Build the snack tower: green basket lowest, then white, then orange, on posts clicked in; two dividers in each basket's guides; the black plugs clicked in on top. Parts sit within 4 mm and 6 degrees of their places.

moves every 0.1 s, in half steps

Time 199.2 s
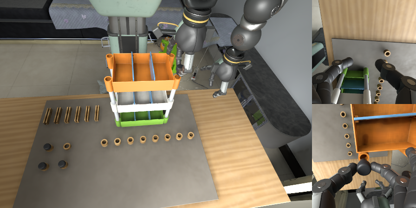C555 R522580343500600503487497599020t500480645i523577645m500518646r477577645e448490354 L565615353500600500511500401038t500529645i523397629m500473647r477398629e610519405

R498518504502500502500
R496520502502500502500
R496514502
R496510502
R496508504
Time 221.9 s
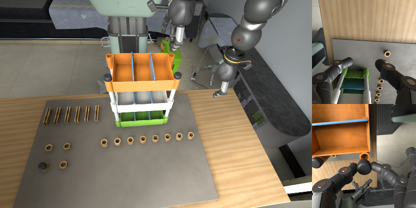C555 R518579370499600503487496599019t500481645i523578645m500518646r477587641e445486356 L565615353500600500511500401038t500529645i523397629m500473647r477398629e610519405

R503516506
hold
hold
hold
hold
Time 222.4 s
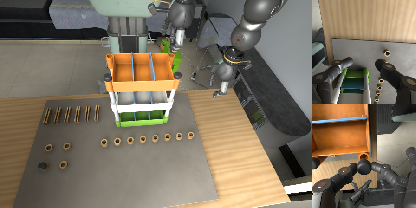C555 R518580370500600504487496599019t500481645i523578645m500518646r477587641e446487355 L564615353500600500511500401038t500529645i523397629m500473647r477398629e610519405

hold
hold
hold
R496500504
hold
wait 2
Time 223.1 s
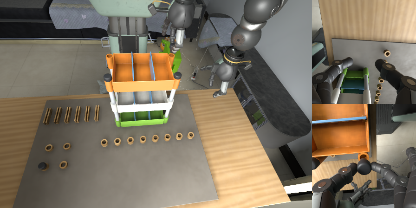C555 R518580371500600504487496599019t500481645i523578645m500518646r477587641e446487355 L564615353500600500511500401038t500529645i523397629m500473647r477398629e610519405

R498508502500500502500
R500518502502500504500
R500518502
R498514502
R496510502
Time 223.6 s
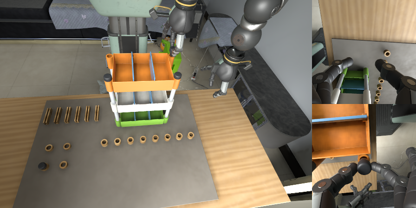C555 R519584371498600504487495599019t500481645i523578645m500518646r477587641e448489355 L565615353500600500511500401038t500529645i523397629m500473647r477398629e610519405

R496508502
hold
hold
hold
R498510502t500505498m500492497r500501499
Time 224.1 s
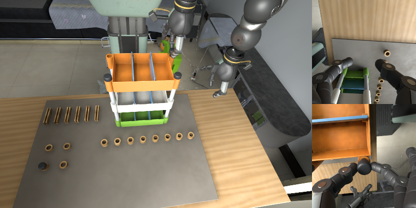C555 R518585370498600505487495599019t500481645i523578645m500518646r477587641e448490355 L565615353500600500511500401038t500529645i523397629m500473647r477398629e610519405

R498518504t500501500m500499500r500501500
R498514502t500499500m500501500
Rt500499500r500501499
R496498502t500499500m500500499
R496496504t500498500m500501500r500499501
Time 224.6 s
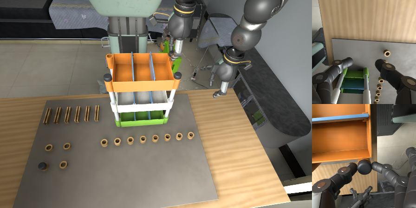C555 R518588370498600505487495599023t500480645i523578645m500520646r477586641e449492354 L565615353500600500511500401038t500529645i523397629m500473647r477398629e610519405

R498488504t500494500i500502499m500505500
R498480504t500490500i500513493m500509500r500508494
R497470510t500492500i500514492m500507500r500512492
R494466520i500514492r500509493
R491480533i500513491r500507494
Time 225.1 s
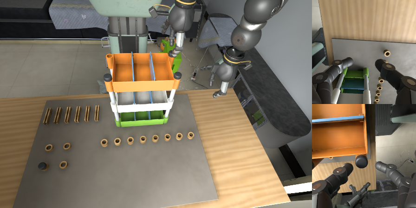C555 R518583372498600504487495599039t500471645i523589639m500527646r477592638e448489355 L565615353500600500511500401038t500529645i523397629m500473647r477398629e610519405

R492496543i500511492
R493510531r500511491
R497516512i500504496
R498518500r500509492
R496522500i500504497r500504497
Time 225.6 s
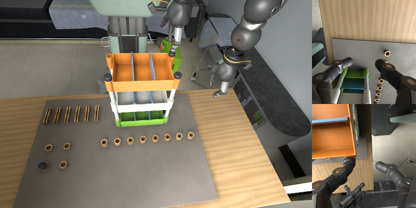C555 R517583378498600504488496599039t500471644i523599632m500528646r477601630e449489355 L564615353500600500511500401038t500529645i523397629m500473647r477398629e610519405

R496522502t500498501
Rt500496502r500502498
Ri500501499r500501499
Rt500495503
R496512504t500494503
